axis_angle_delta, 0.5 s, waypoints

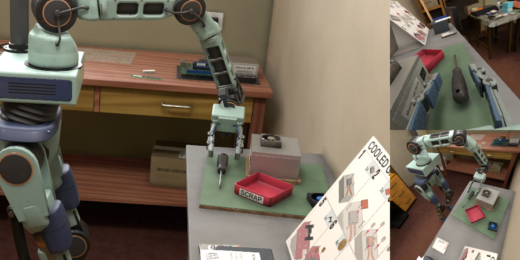R 503 -48 57, -16 -94 -31, -99 17 0, 60. Base. Camera 226 -1705 708, 11 94 -34, 99 -8 8

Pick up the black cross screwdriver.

position: -0.1 0.1 -1.0; rotation: 0.80 -0.12 0.58 0.2
